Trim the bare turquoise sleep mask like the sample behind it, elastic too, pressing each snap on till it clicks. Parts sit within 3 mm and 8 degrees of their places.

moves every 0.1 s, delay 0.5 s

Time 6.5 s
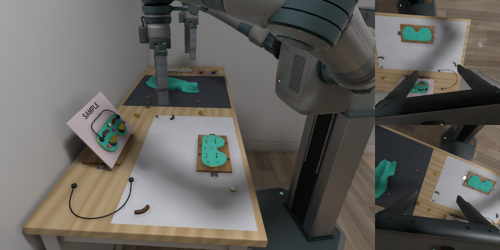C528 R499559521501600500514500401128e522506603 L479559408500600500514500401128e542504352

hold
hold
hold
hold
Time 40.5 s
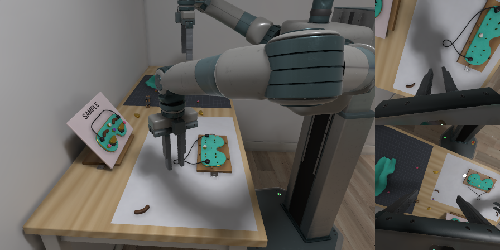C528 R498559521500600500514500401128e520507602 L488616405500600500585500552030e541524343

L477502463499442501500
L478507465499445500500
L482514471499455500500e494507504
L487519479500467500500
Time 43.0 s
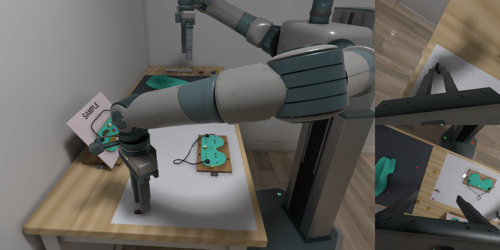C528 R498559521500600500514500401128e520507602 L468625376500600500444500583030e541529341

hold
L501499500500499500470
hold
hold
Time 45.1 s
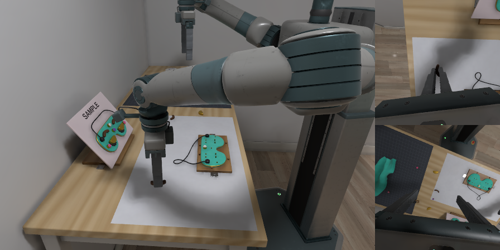C528 R498559521500600500514500401128e520507602 L481616392499600499506501600012e544523340

L545500554501560499500
L543500551501557499500
L535505542500547499500
L527509531500535500500
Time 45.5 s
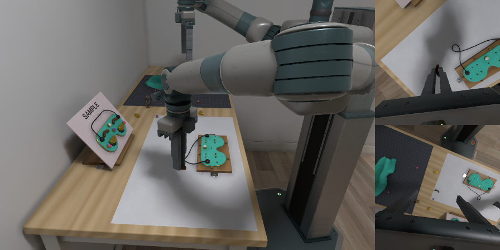C528 R498559521500600500514500401128e520507602 L496615410499600499568501574012e540521344

L516511518500520500500
L508511509501510500500
L504509503
L502506500
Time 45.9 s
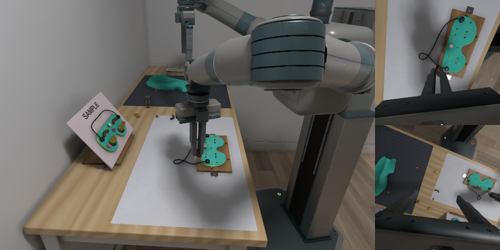C528 R498559521500600500514500401128e520507602 L508616425500600500597500524012e535520350

hold
hold
hold
hold
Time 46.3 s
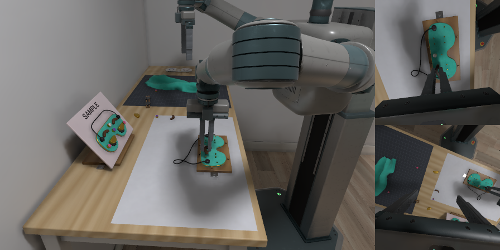C528 R498559522500600500514500401128e520507602 L515619433500600500600500494012e530523355

hold
hold
L501500499
hold
hold
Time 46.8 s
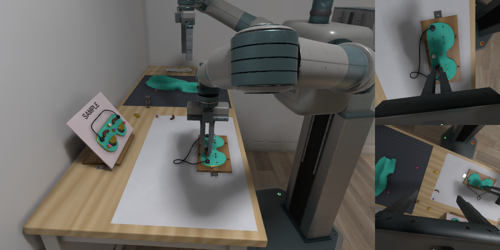C528 R498559521500600500514500401128e520507602 L515621433500600500600500493012e530524355

hold
L501500500
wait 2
L500503500500501500500
L500505501500503500500
L500506501
L501506501e497501504
L501505500e498501503
L501504500
L501505500
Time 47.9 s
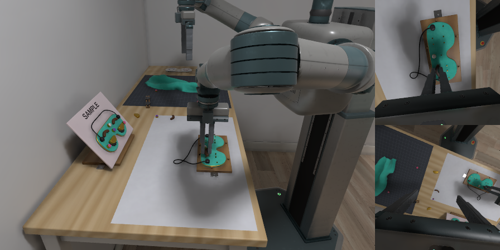C528 R498559521500600500514500401128e520507602 L515622433500600500600500492012e530525355

L501507500
L501509500
L501511499
L501512499
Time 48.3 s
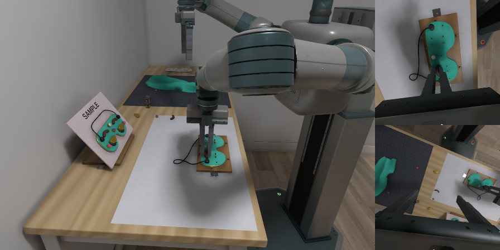C528 R498559521500600500514500401128e520507602 L514623434500600500600500490012e529525356

hold
hold
hold
R494504505500505500478 L501505500
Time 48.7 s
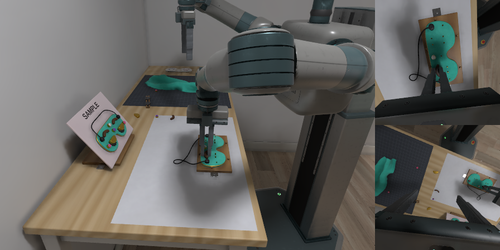C528 R498558521500600500514500401128e520507602 L514624434500600500600500490012e529525356

R488510512500511500460 L501501500500500500510
R476522525500521500471 L501500500500500500507
R466532536500530500476 L501498500
R458540546500537500500e510527524 L502490500
R454546551500541500479e510529523 L502484499
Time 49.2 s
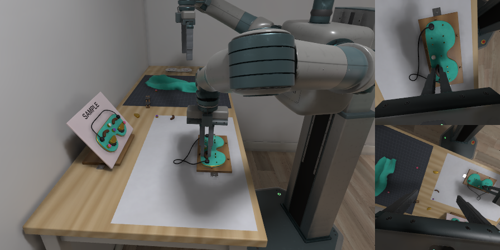C528 R498559522500600500514500401127e520507602 L514624434500600500600500490012e529526356

R451549553501543500500e509528520 L502478491
R450552554501544501500e507529517 L503474480500500500540
R449553554501544501500e504526512 L506469460500500500540
R449554554501544501500 L509466442500500500540
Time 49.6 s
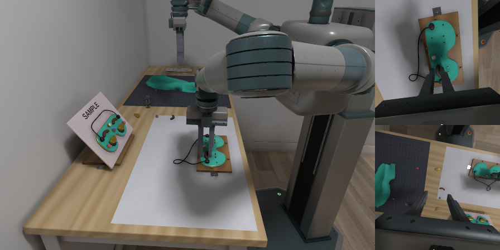C528 R488568531501600499485500401063e522514608 L514624434500600500600500490019e529525356

R450557553501544501500 L511464428500500500540
R450559553501544501500 L512463420500500500540e576494440
R450562552501543501500 L512462417500500500529e581498444
R453563550501541501500 L513463416e582504450
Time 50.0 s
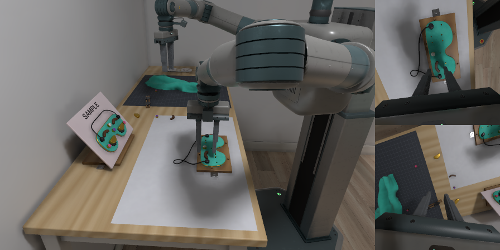C528 R472584548501600499442500419042e525522614 L515616428500600500600500490059e534521351

R462557541501533501500 L513464416e579509458
R472547531501525502500 L513465415e576512465
R483533518501515502500 L513467417
R492521508 L513469421
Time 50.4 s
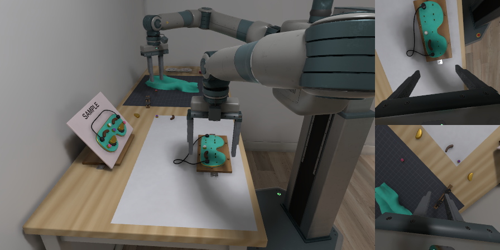C528 R456602565502600499411501455042e524531615 L518605405499600500600501490128e557518331

R497512503 L511475436
R499507501 L508482452499500499500
L505489471
hold
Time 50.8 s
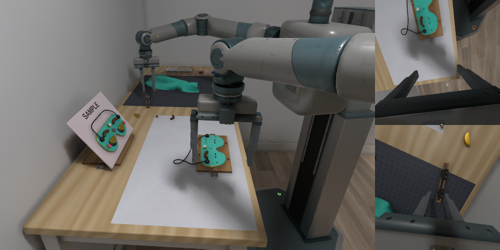C528 R446619576501600499401501485042e521537613 L521594378499600501600501490128e583522319

hold
hold
hold
hold
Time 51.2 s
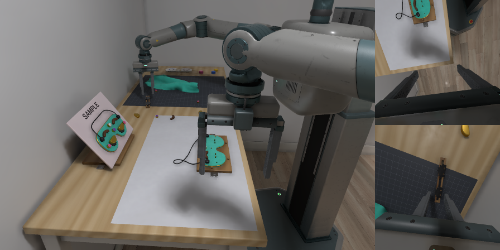C528 R445622577500600500401500487042e520539613 L524587362500600501600501490128e594526315

hold
hold
R502498500
hold
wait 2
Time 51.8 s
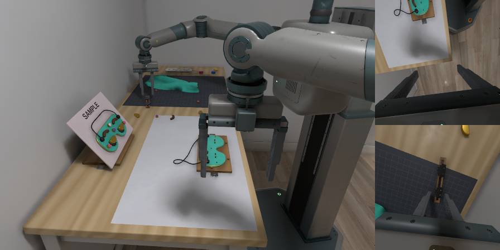C528 R445622577500600500401500487042e520539613 L524587360500600500600500490128e596527314

hold
R501504498500498500500
R500510496500496500500
R500514496
R500514497
R501511499
R501507500
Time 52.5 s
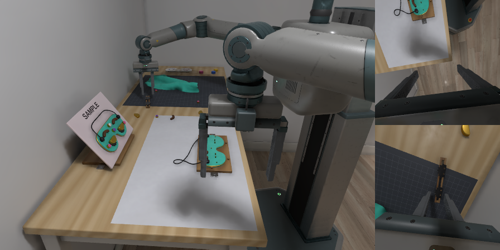C528 R445622577500600500401500487042e521539613 L524587360500600500600500490128e596527314

hold
hold
hold
R501499500500500500460
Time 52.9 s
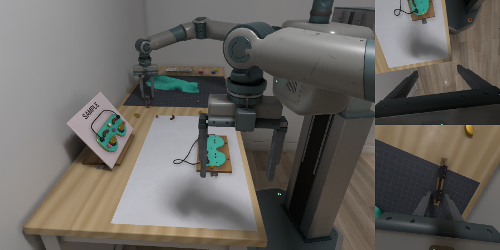C528 R445627575500600500401500484042e520541612 L524587360500600500600500490128e596527314

R501499500500500500460
R501499500500500500472
hold
hold
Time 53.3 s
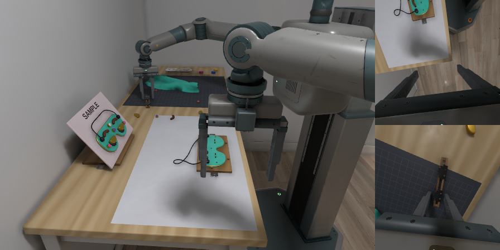C528 R445628576500600500401500484042e520541612 L524587360500600500600500490128e596527314

hold
R501493500
R502486499
R506478492
R513474483500501500500
R524472467500502500500e501485500
R535474452500503500500e501483499
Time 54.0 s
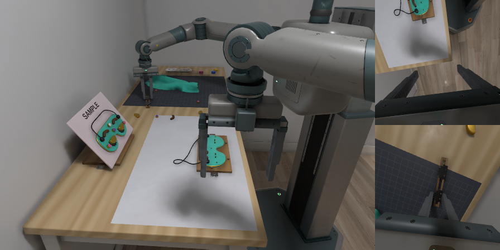C528 R445628576500600500401500484027e520541612 L524587360500600500600500490128e596527314

R543481439500503500500
R548490433499504499500
R550495430499504499500
R550498429499504499500
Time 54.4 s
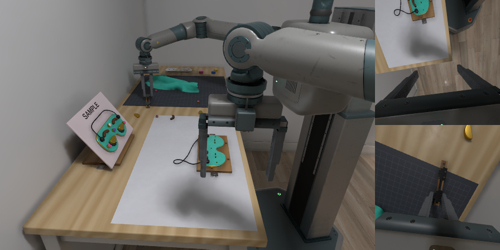C528 R447621572500600500401500484027e521538613 L524587360500600500600500490128e596527314

R551499428499504499500e480493477
R551499428499504499500
R551499428499504499500
R551499428500504499500
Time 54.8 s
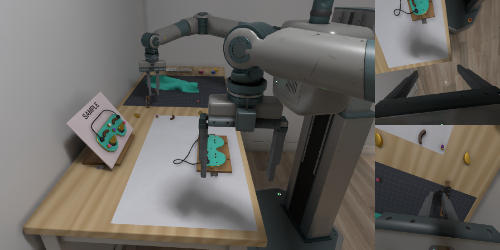C528 R460616554500600500401500488027e520534612 L524587359500600500600500490128e596527314

R551500429500504499500e468494453
R551499429499504500500e468493447
R551499429499504500500e468493441
R551499429499504500500e469493435
